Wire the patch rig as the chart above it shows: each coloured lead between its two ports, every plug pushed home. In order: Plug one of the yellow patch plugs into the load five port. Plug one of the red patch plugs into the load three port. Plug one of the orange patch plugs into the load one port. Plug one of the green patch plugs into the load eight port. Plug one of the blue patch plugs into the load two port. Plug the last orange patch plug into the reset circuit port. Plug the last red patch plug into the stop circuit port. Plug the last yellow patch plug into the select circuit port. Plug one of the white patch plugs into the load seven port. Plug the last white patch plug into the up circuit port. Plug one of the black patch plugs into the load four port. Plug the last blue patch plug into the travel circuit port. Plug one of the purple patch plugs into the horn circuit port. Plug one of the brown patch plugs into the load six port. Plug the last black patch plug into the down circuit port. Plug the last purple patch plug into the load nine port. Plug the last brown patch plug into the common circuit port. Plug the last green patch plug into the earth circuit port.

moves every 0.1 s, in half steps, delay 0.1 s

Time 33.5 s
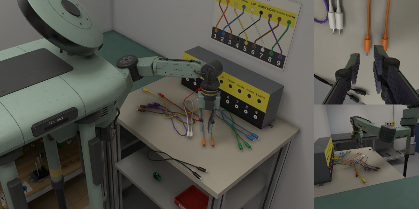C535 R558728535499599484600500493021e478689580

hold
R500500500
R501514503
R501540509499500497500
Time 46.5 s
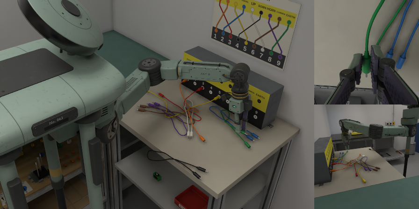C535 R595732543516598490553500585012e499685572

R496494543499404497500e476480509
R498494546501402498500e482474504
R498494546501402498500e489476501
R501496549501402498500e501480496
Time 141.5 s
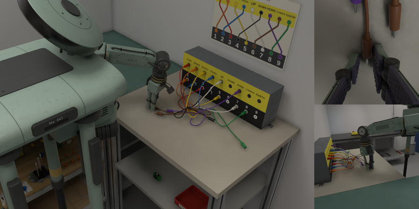C535 R504744596485599508449500414021e425670573

R530500480
R527500483500496500500e523492506
R516502490
hold
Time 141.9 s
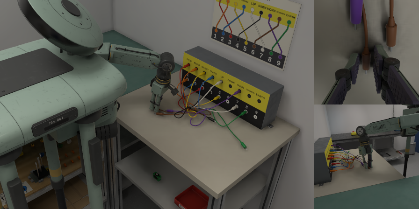C535 R509744592485599508450500413021e429669575

R503504499
R500504500500500500479
hold
hold
R502502501
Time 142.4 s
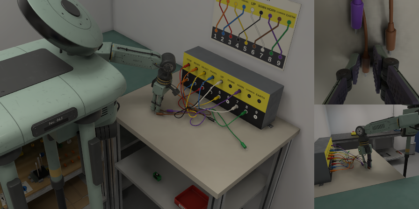C535 R509744592485599508451499413016e430669575

hold
hold
R500502500
hold
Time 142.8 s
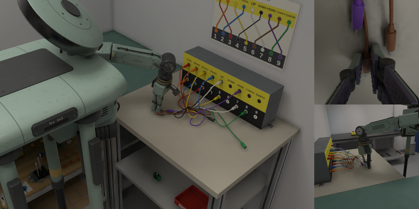C535 R510744592485599508451499413012e431669575

hold
R494472500500502500500
R482446498500506500500
R443442494500516500500
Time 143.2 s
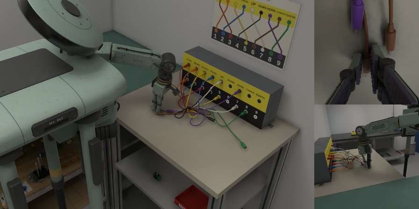C535 R509742592485599508450499413012e430668575

R410462485500522500500
R410482453500528500500e399520456
R438494420499532502500e423528466
R481498397501536504500e467512485
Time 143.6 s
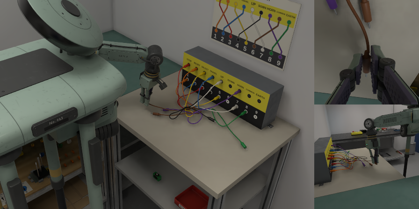C535 R494733587487599511438501422012e413667566

R516496387499538504500e508492503
R545494384499540502500e544484521
R562490394497542501500e569482533
R583484414497544501500e598480543
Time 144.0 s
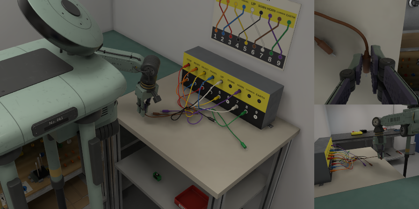C535 R495732565489598515419500441012e412666566

R602478433498544499500
R614474449500546500500
R617472465500548500500
R623468479500548500500
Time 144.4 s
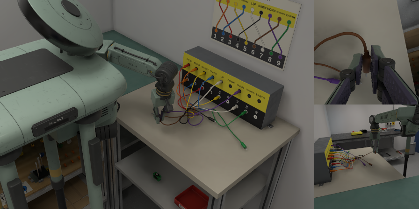C535 R514728550493598518405499469012e435662574

R620462493501548498500e604492509
R612454518501548498500e583494502
R602448542501546498500e561500501
R596444561501548498500e548506501
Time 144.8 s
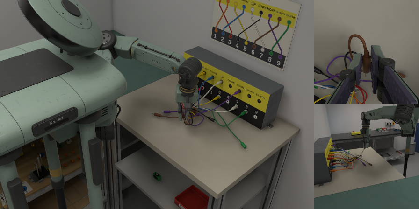C535 R541719550500598519400498508012e461661576

R586446573501546496500e540508501
R583454580503542497500e540510501
R586462585503542497500e547512499
R589478588503540499500e556516497
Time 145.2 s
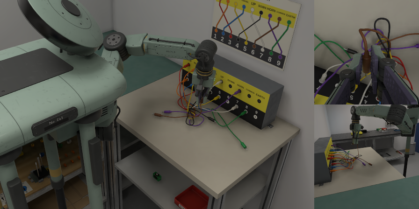C535 R560708565507598518408499539012e471663576

R585496587503538499500e556522497
R579530581503536497500e552534500
R567560571503532497500e541546503
R547592549503528497500e522556509
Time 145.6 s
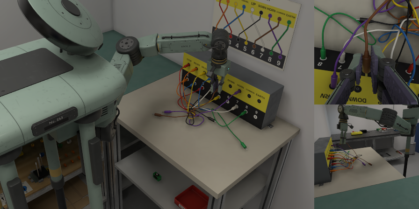C535 R575708580511598516420499560012e480667576

R527608528503524497500e506560515
R513596513501514496500e498552514
R506574508501506498500e497540509
R501540503e501522504
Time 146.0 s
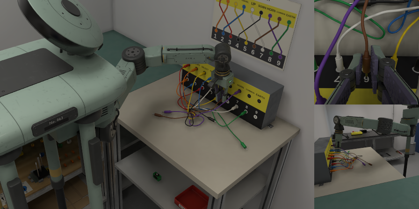C535 R582728587515598515431499573012e483678578

Re497504501
hold
hold
R503500505
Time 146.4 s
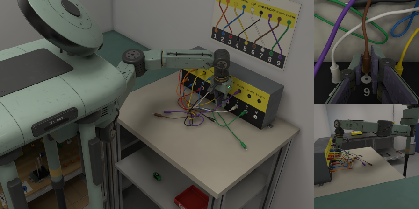C535 R583733587516598515432499573012e483680578

R506500508498498499500
R508504509
R508506507
R508504509
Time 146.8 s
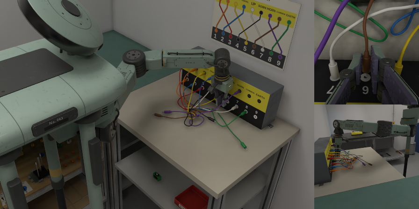C535 R584733589516598514431500573012e484681578

R510500509
R511500512
R512500515
R512500515
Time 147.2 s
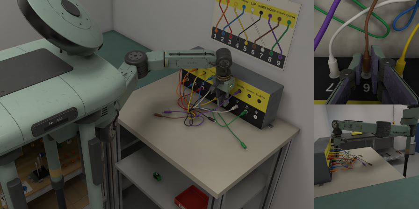C535 R585733590516598514432500573012e486682577

R512500515
R510502514
R506502508
R501500504
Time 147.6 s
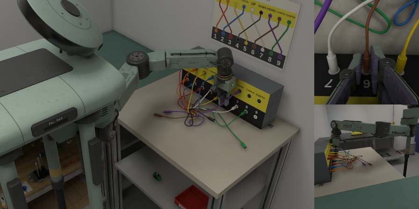C535 R587733591516598514432501573012e488682577

R496500501
R496500499
hold
hold
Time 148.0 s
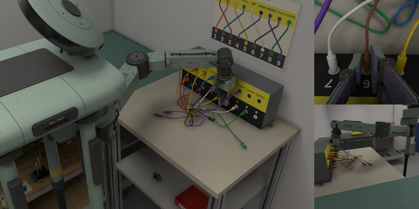C535 R587733591516598514432501573012e487682577

hold
hold
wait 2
R496500499499500502514
R496500499499500502509
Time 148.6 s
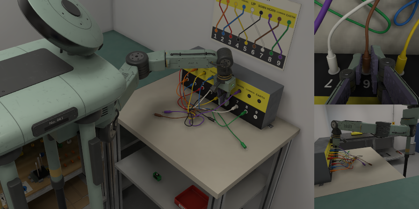C535 R587733591516598514432501573012e487682577

hold
hold
R498496499
R494472494
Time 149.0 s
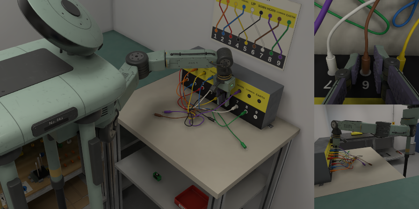C535 R586733591515598514432500573021e487682577

R487444489500506500505e488468498
R489416488499534504500e494460494
R492406493496564507500e503464491
R494406492495584509500e515470488
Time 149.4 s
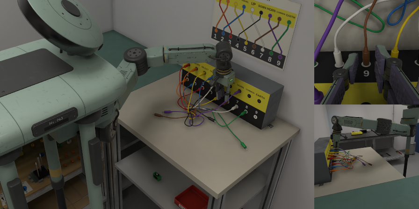C535 R584723589516598513439500579026e485677577

R490422484494590511500e517478487
R476452465496592511500e506486494
R461484451500592513500e489494503
R454512443503590511500e475510511
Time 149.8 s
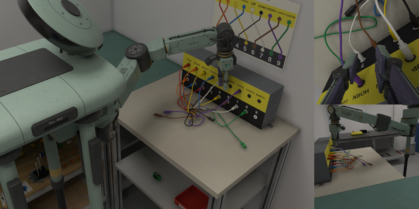C535 R581707585513599500497500600026e487672575

R452528440503590511500e472522514
R460538449501572509500e477524513
R467540460502554507500
R482526477501530504500
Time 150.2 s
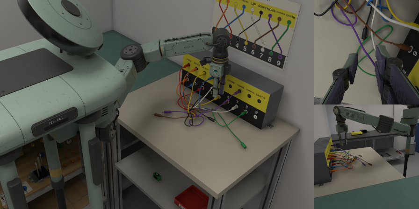C535 R571712573504600497559500581026e481676578

R494510492
hold
hold
R508518477500500500500
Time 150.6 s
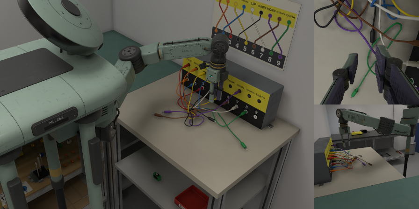C535 R570714571502600497566501576026e481677578

R515538454
R522564440503502499500e517524499
R522582440503502499500e519534500
R515596454500504500500e514546502
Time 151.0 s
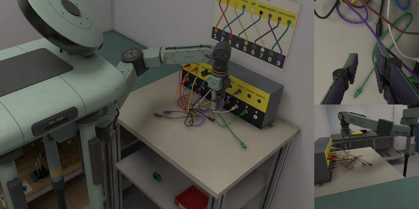C535 R572722563503600498566500575026e483680578

R508596475e505546504
R503580492
R502554501
R512528515
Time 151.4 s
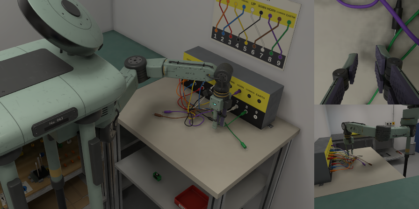C535 R575742557502600498567500574026e485690578

R523512527500502500500
R525502538
R522500543
R500500544e493494502
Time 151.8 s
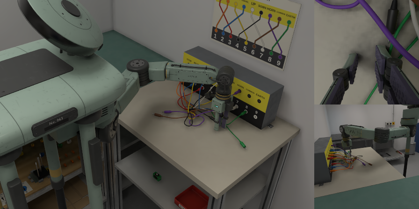C535 R578745561502600498568500573026e488691578

R480500540
R465500541
R463500536
R463500534
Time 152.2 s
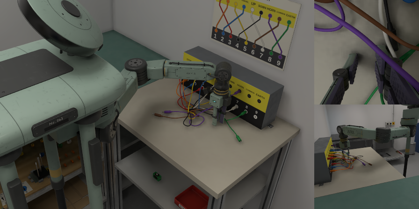C535 R576744570502600498568500573026e485691579

R468500527
R482500517
hold
R500500500
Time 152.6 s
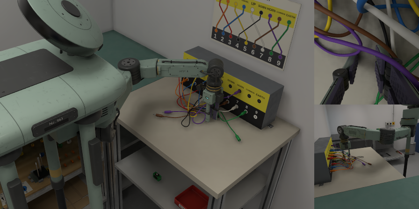C535 R570744576503600498568500573026e478692581

hold
hold
hold
R503490499512492496500
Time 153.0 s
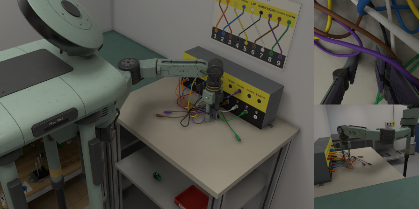C535 R570744576502600498568500573026e478692581

R504480499525486494500e492466499
R511478506532484494500
R516486516529482495500
R525494525518484496500
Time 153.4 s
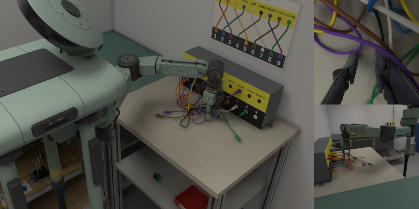C535 R571741576505599513562486578026e478687580

R529498528507486498500
R522502524500490500500
R512508515500494500500
R504512506
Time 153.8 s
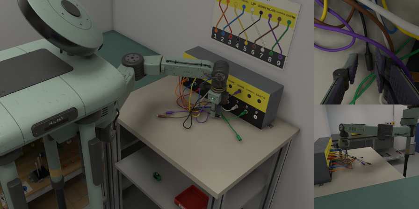C535 R575741581505598521553479582026e483685579

R502514501
R502510501500500500500
R498508499
R492508491499504502500
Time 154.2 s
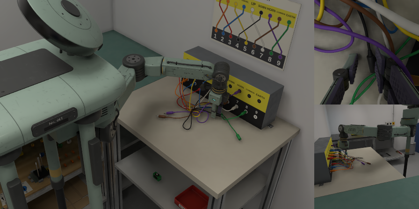C535 R576743582505597522552479583026e483686579

R483506482497508501500e482494504
R477508475491514501500
R472510476484518503500
R472512476470520507500
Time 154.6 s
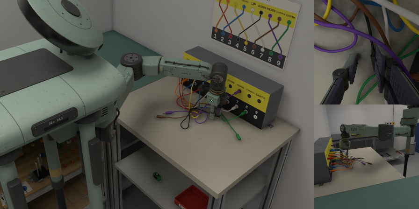C535 R574742579507598520556480580026e480686580

R473514480463520511500
R485506487472514508500
R494502494488506504500
hold
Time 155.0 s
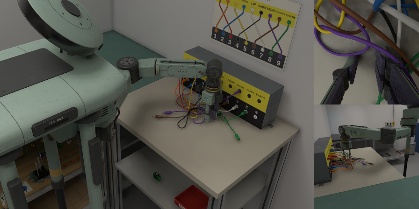C535 R569744575504600499567498575026e477691581

hold
hold
hold
R513496479
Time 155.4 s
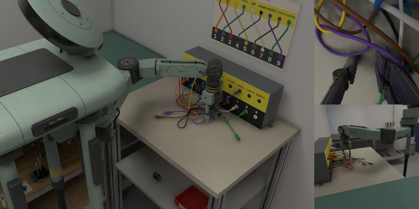C535 R569744574503600498567500574026e477691581

R526492452
R530484421e537486489
R521472406500498500500e535478489
R495450408500488500500e513468494
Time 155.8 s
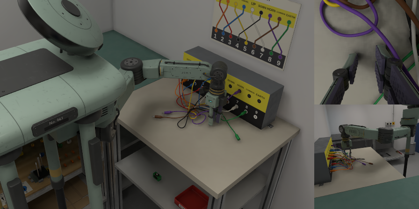C535 R573743566503600498567500574026e482690580

R468432420499472497500e485466501
R448428447497442495500e458460507
R440428465496418494540e438456509
R435436485494404492540e430456507
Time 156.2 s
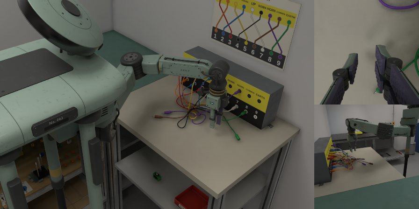C535 R568731549505600499550499587026e480683579

R433450499496402492540e425462505
R430460515498400493539e420462501
R430470527500402494500e417460496
R425476543502402494500e411456489
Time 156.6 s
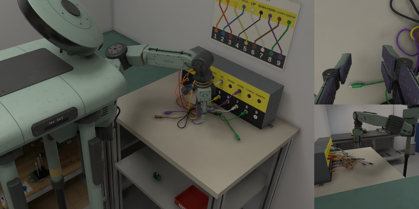C535 R552719549512599504474499597054e460672580

R425484549502406494500
R431488549504422495500
R444492541503444497500
R467496525502470501500
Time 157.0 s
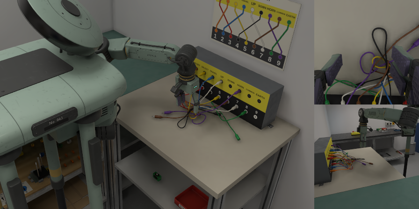C535 R538715558511598513423500564072e444667578

R489498509
hold
R500500500500500500500
hold
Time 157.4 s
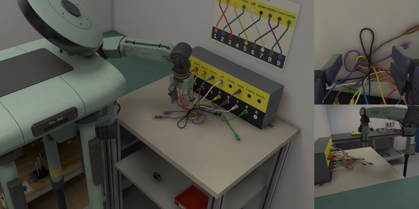C535 R535715560510598514418500558072e443666577

R502504501500500500460
R508518501497494503460
R514536502492484504460e522506505
R520552504488474504460e527510507
